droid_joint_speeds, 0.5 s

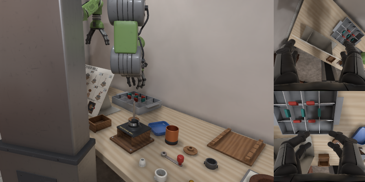R joints -9 -1 62 51 122 145 -105, 539 -121 172, 1 0 -100, -55 -84 -1, 50, tips 18 -33 146, 18 33 147, -18 33 146, -18 -33 147. L joints 0 70 35 9 118 151 -152, 689 199 416, 0 0 -100, 0 -100 0, 126, tips 18 74 147, 18 -74 147, -18 -74 147, -18 74 147. Torso joints 822. Base. Camera -523 -378 475, 93 22 -30, 24 -97 2

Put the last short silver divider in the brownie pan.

[0.00, -0.01, 0.08, -0.04, -0.06, 0.07, -0.06, 0.60, 0.000, 0.000, 0.000, 0.000, 0.000, 0.000, 0.000, 0.000, 0.000, 0.000, 0.000, 0.000, 0.00, 0.00, 0.00, 0.00, 0.00, 0.00, 0.00, 0.00, 0.000, 0.000, 0.000, 0.000, 0.000, 0.000, 0.000, 0.000, 0.000, 0.000, 0.000, 0.000, 0.000, 0.000, 0.000, 0.000]
